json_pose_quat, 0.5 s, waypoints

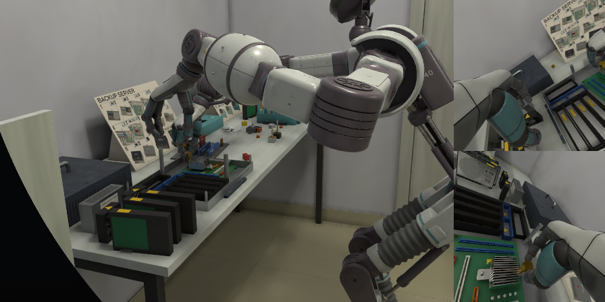R 719 146 854, 5 3 -100, 50 86 6, 7, tips 15 39 153, 28 77 155, 9 55 87. L 591 459 1016, 1 0 -100, -100 1 -1, 63, tips 22 -17 153, 30 -99 154, 6 -100 154. Base. Camera -33 1528 1325, 38 -88 -29, -92 -39 -4
{"right": {"position": [0.719, 0.146, 0.854], "rotation": [0.021, 0.260, 0.965, 0.024], "gripper": 0.007, "thumb": [0.015, 0.039, 0.153], "index": [0.028, 0.077, 0.155], "middle": [0.009, 0.055, 0.087]}, "left": {"position": [0.591, 0.459, 1.016], "rotation": [0.002, -0.705, 0.710, -0.002], "gripper": 0.063, "thumb": [0.022, -0.017, 0.153], "index": [0.030, -0.099, 0.154], "middle": [0.006, -0.100, 0.154]}, "base": [0.000, 0.000, 0.000]}

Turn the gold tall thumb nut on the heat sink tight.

{"right": {"position": [0.718, 0.146, 0.854], "gripper": 0.015, "thumb": [0.019, 0.033, 0.153], "index": [0.025, 0.082, 0.155], "middle": [0.009, 0.055, 0.086]}, "left": {"thumb": [0.021, -0.017, 0.153], "index": [0.031, -0.099, 0.154]}}
